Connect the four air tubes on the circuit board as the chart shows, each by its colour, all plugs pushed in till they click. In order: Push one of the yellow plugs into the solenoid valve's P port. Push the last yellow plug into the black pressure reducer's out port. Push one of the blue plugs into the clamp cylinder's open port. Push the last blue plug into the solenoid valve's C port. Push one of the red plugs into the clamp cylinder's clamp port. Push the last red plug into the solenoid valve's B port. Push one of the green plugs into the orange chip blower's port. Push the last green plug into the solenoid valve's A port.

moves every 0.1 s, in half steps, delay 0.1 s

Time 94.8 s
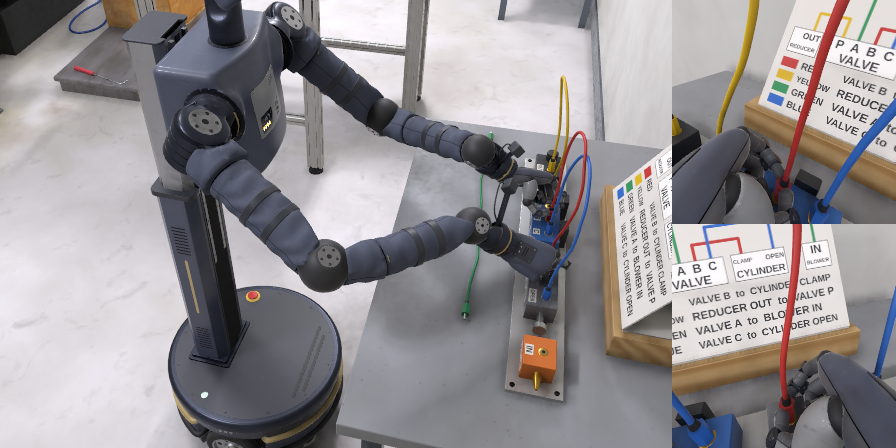C543 R610747490551571548572494431002t521536604i518560608m506546562r490544556l478542550e494711451 L617745521537570439414503450003t518467606i518441608m506455562r490458556l478459551e528731598

R500536498 L502536496
R500538498 L502534496
R500534500 L502530496
R500530500 L502526496
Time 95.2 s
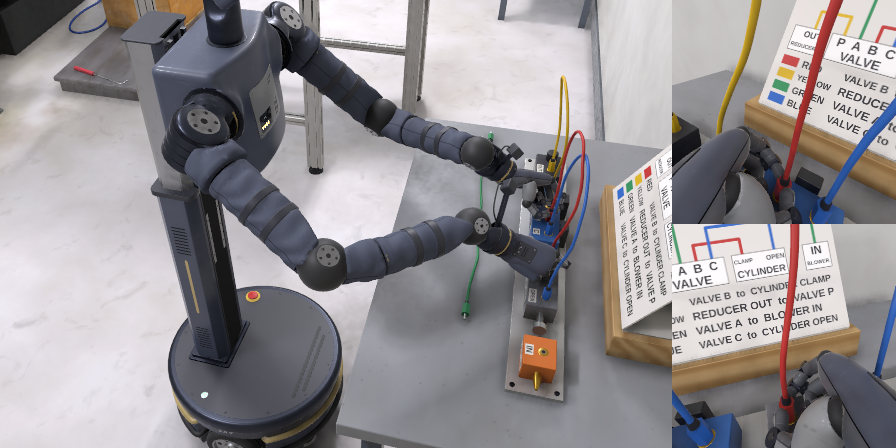C543 R610747490551572547572493431002t521536604i518560608m506546562r490544555l478542550e494712452 L618746521538569439414503450003t520467606i518441608m506455562r490458556l478459551e527732598

R500522500 L502518496
R500512500 L500508496
R498508500 L500504496e504496504
R498504498 L500500496
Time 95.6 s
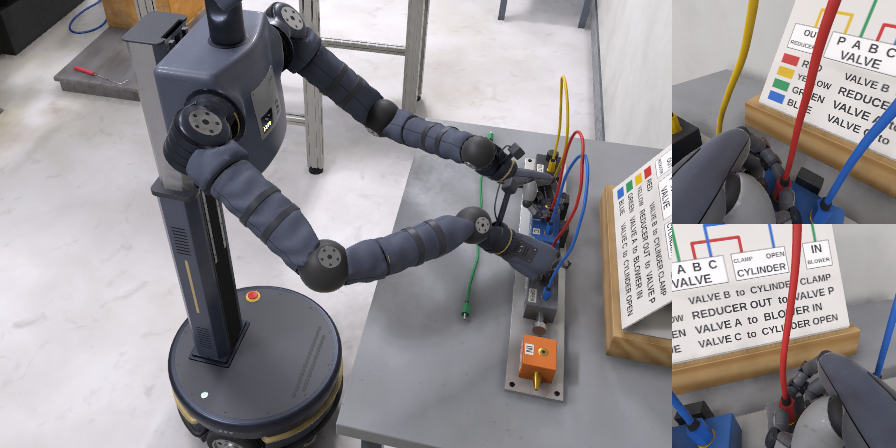C543 R610747490551572547572494431002t521536604i518560608m506546562r490544556l478542550e494712451 L618746521537570439414502450003t519467606i518441608m506455562r490458556l478459551e528731598

hold
hold
R490496490t499508496i502490494e493492486 L492490506t500490495i502511494
R479486481500500500500t500501500i500499500e485486473 L485482519t500499500i500501500
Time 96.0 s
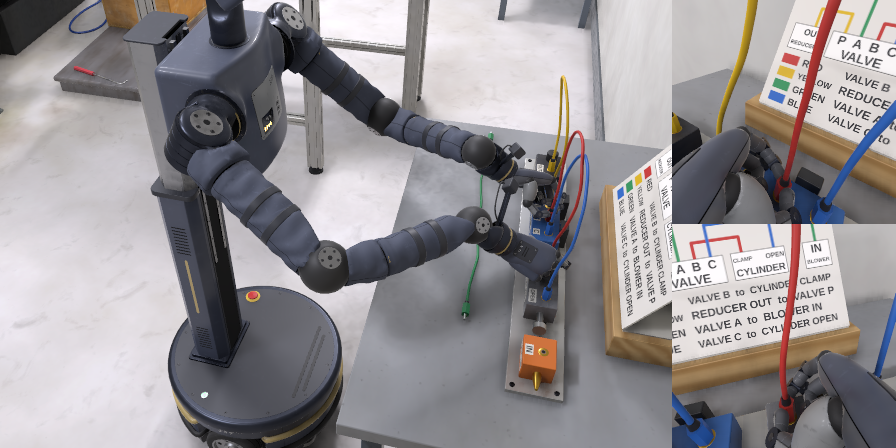C543 R609747490550572548573495431002t521535605i518560608m506546562r490544556l478542550e493711450 L617746522537571439414502450003t519466607i518441609m506455562r490458556l478459551e528731599

R462474470492498504500t500499500i500501500 L474470539510502502500t500502500i500499500
R446462461484498509500t500498498i500503499 L463460558520506501500t500503500i500497499
R449466476477494513500t499495500i499507500m500499502r500499501l500499501 L461468560526510503500t500507501i499492499m500501502r500501501l500501501
R465484490471492517500t498492501i499508500m500498506r500497503l500499502 L469484560532512506500t499507501i499491499m500501506r501503503l501502503
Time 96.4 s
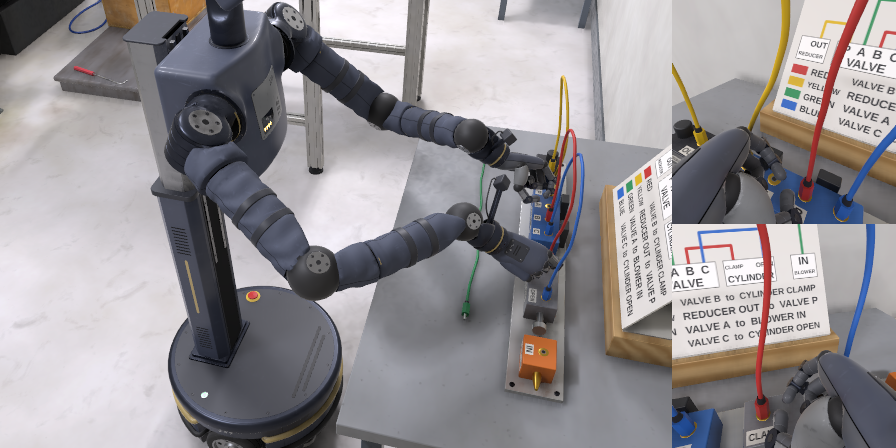C543 R599741483545579541574492433006t521533604i518563608m506545562r490543556l478542551e488705442 L610740532534578447412507454008t519470607i518438608m506455563r490458556l478459551e528731608

R476494497471492519500t497493502i499506500m500498507r500496505l500499504 L477492557536512508500i499493500m500502507r500501506l500501505
R474492499471492519500t497495501m500499507r500498506l501498506 L477492557536512506500t498502499m500501507r500501505
R468488500469492518500m500500506l501499504 L473490557536514506500m500500506l500500502
R466488500469492518500r500500503 L475492557534514506500r500500502l500500502e512474543
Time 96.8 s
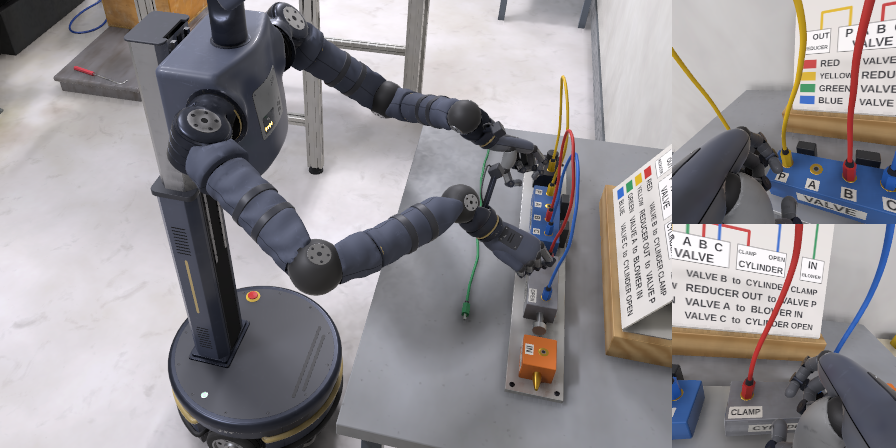C543 R593740482532592523579488440015t518526606i517569608m506543571r490540562l478540556e490699441 L605739545526591467407514465015t517474607i517432608m506457571r490460562l478460556e530728618

R468492502471492517500m500500503r500500502l500500502 L481496559534512506500m500499503r500500502
R472494499471492517500r500500502e512468501 L487500563536512506500r500500502
R472496497471492517500r500500502 L489502561536512506500r500500502l501500502
R470496495469492518500r500500502l500500501 L489502561534512506500r500500502
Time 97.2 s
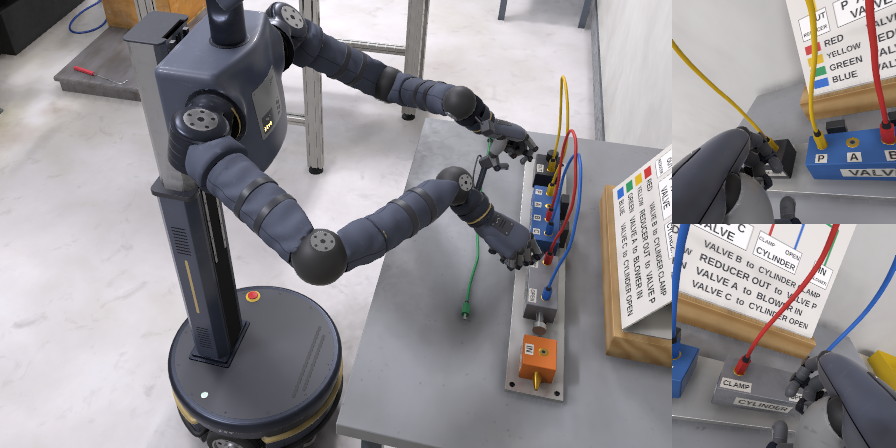C543 R587739481520598506583486447016t517526606i517569608m506543574r490540564l478540558e492695441 L602738558521597487404517476015t517474606i517431608m506456574r490460564l478460557e532724625

R468498496469492518500 L491502561534512506500
R470498493471494517500 L493502562534512506500l500500501
R472502491471494519500l501499501 L497506562536510506500
R473504489469492520500 L497508560536510506500
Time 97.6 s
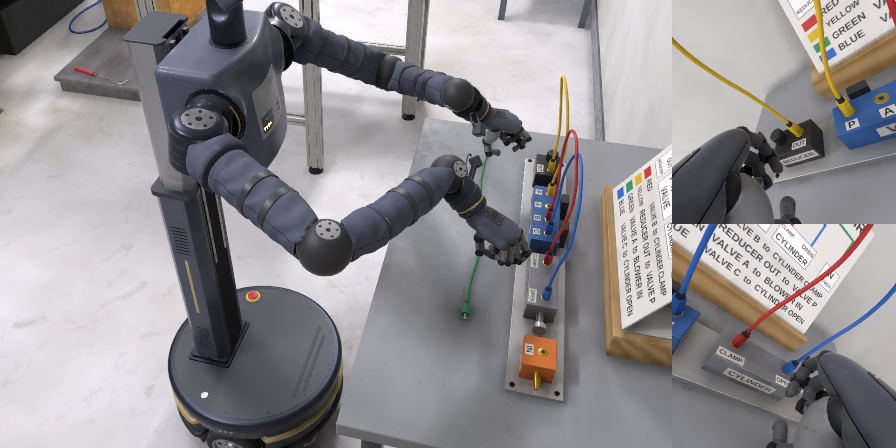C543 R579738479505598482588487455016t517526606i517569608m506543574r490540566l478540559e495690443 L600739574516598515402518491015t517474606i517431608m506456574r490460566l478461559e532718634

R473506489469492518500 L497508560534512506500
R473506487471494517500 L499506562534512506500e498476536
R473508487471494517500e510484510 L499508562534512504500e496476534
R475512487469492518500 L499510560534512504500e494480532
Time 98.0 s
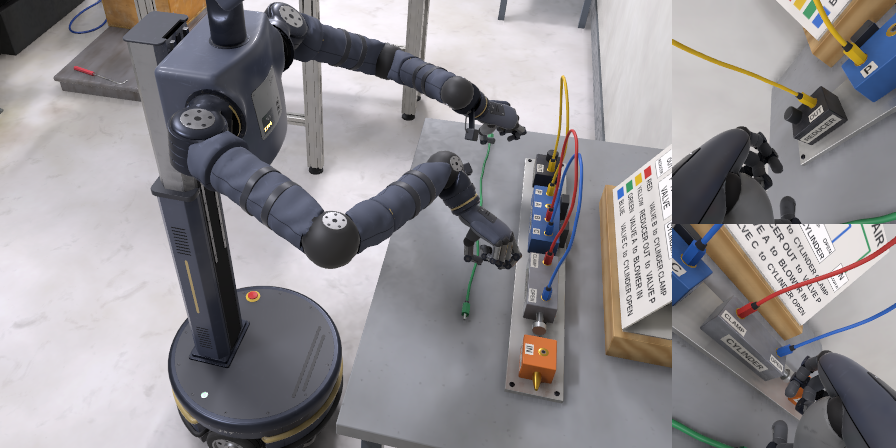C543 R573740476495593463592489462016t517526606i517569608m506543574r490540566l479539560e497688444 L600741586515592536401515502015t517474606i517431608m506456574r490460566l478461559e532715640

R477514485469492518500 L501514560536512506500
R479516485471492517500 L503514560536512506500
R481518485471492517500 L503516560534512506500
R481522487471494517500 L501518560534512506500
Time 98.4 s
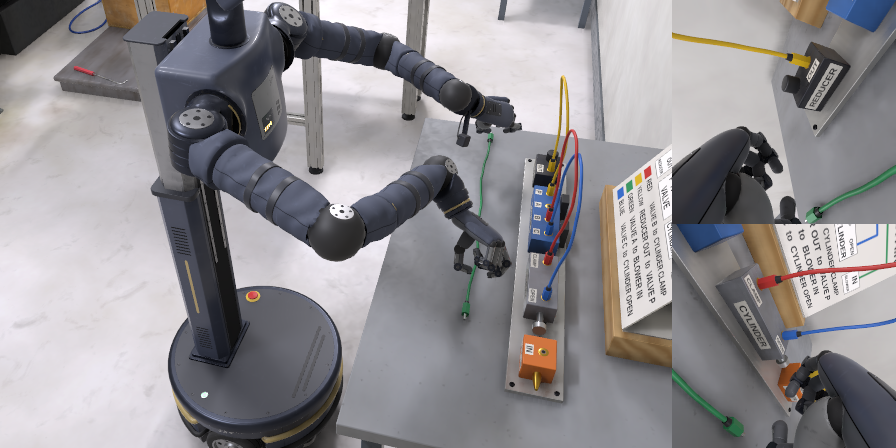C543 R568743471486579440595495470016t517526606i517569608m506543574r490540566l479539560e499686448 L600743602516579560402508516015t517474606i517431608m506456574r490460566l478461559e529711648

R481524487471494515500 L503522562532510504500
R483526487475494513500 L503524562528510505500
R489522487482496509500 L503520552520506503500
R492516490492498504500 L502514536
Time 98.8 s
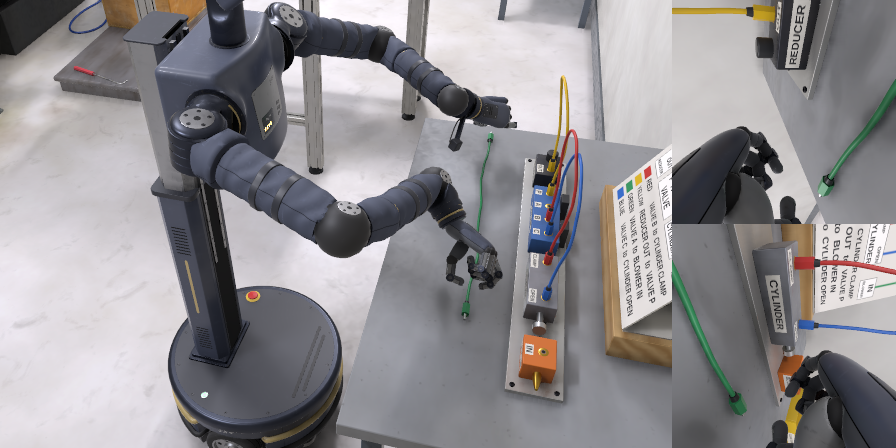C543 R564747468481565426597499475016t517526606i517569608m506543574r490540566l479539560e501688450 L601748616518565574403500524015t517474606i517431608m506456574r490460566l478461559e526709654

R496508496498500502500e502496502 L501508516502502500500
L500502506
R500500500
hold
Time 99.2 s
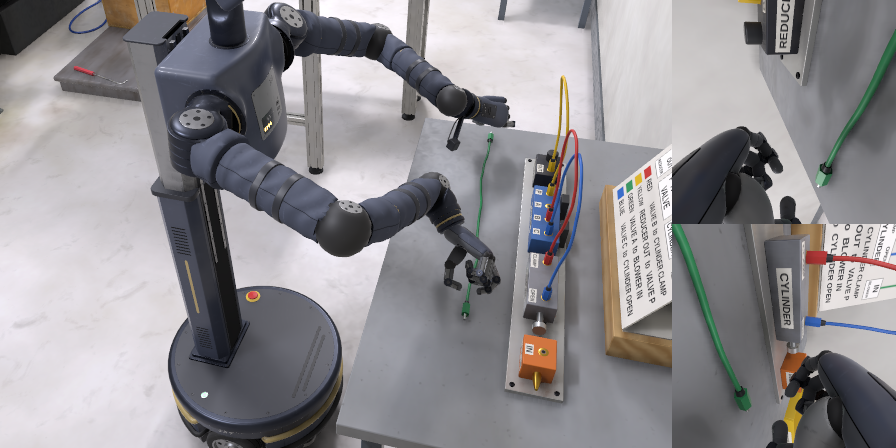C543 R564748467481564426597500475016t517526606i517569608m506543574r490540566l479539560e502688451 L601749618519564574403500525015t517474606i517431608m506456574r490460566l478461559e525709655

hold
hold
L500498498
hold
L500498498
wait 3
R500510500 L500510500
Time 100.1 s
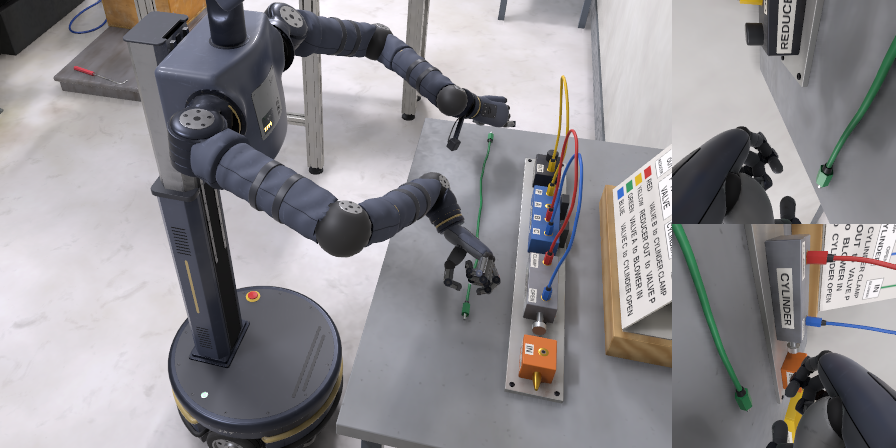C543 R564749467481564426597500475016t517526606i517569608m506543574r490540566l479539560e502688451 L601748617519564574403500525015t517474606i517431608m506456574r490460566l478461559e525709655

R500524498 L502524500
R502542498500498500500 L502542500e500508494
R502552498 L502554502
R500550498 L502550500
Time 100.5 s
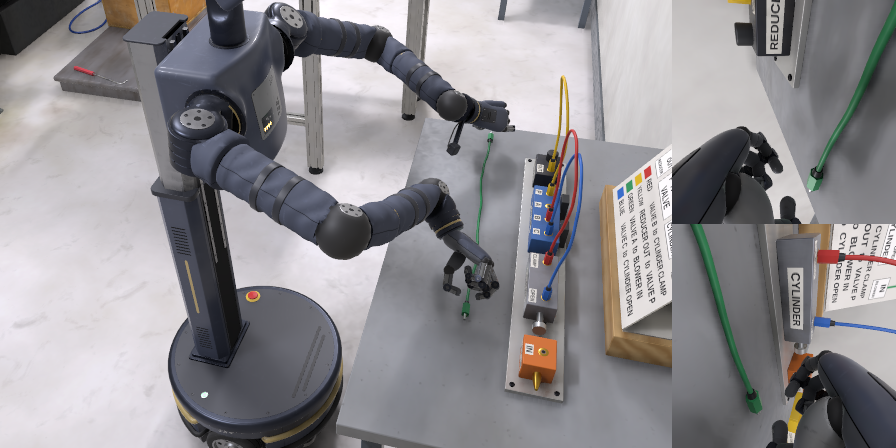C543 R564753467481564426597500475016t517526606i517569608m506543574r490540566l479539560e502691451 L602753617519564574403500524015t517474606i517431608m506456574r490460566l478461559e525710654

R500538500 L500538500
R500522500 L498522500
R500510500 L498512500
hold
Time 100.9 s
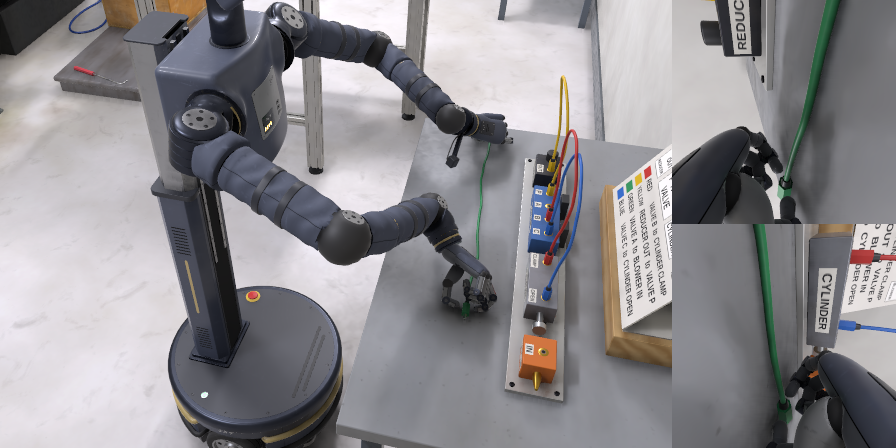C543 R564762467481564426597500475016t517526606i517569608m506543574r490540566l479539560e502696453 L602762618519564574403500524015t517474606i517431608m506456574r490460566l478461559e524713653

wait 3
Rt500499501
L500500502
Rt501499501 Lt501501501
hold
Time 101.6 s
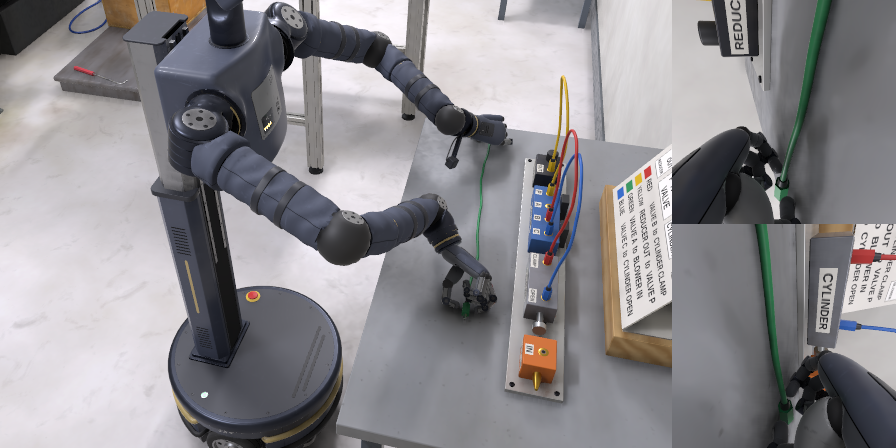C543 R564762467481564426597500475016t516525606i517569608m506543574r490540566l479539560e502696453 L602762618519564574403500525015t517474606i517431608m506456574r490460566l478461559e524713653

hold
Rt501505501i501495500 L502502500t501495500i501505500
Rt501505500
Ri501495500 Li501505500
R500504500i500495500 L500502500i500505500
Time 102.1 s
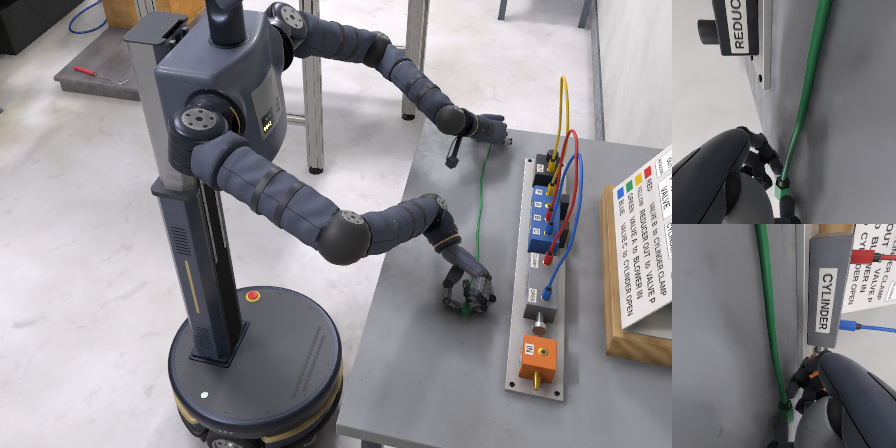C543 R564762467481564426597500475010t517529607i518565608m506543574r490540566l479539560e502696453 L602762618519564574403500524010t517471606i518435608m506456574r490460566l478461559e524713653

Ri501495500 Li500505500
Rt501501500i501495500 Lt500499500i500505500
Rt501503500i501495500 Lt500497500i501505500
Rt500504500i500495500 Lt500501500i500501499
